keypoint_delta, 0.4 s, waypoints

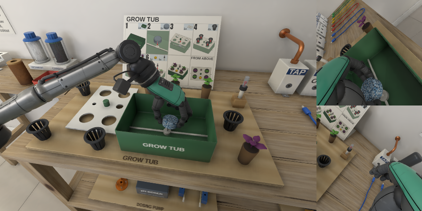R 358 100 191, 0 100 0, 10 0 100, 96, tips 15 -12 123, 21 106 124, 4 106 125, -13 107 122, -28 104 102. L 29 325 324, 2 100 2, -98 1 18, 41, tips 16 -19 124, 23 -74 126, 6 -76 125, -10 -42 56, -22 -42 51. Base. Head 6 29. Camera 391, -1 63 77, 100 2 0

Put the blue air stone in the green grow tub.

R499500500 L472516476553498539522487543t500491499i500503499m500505499r500500500l500500500 B500500500
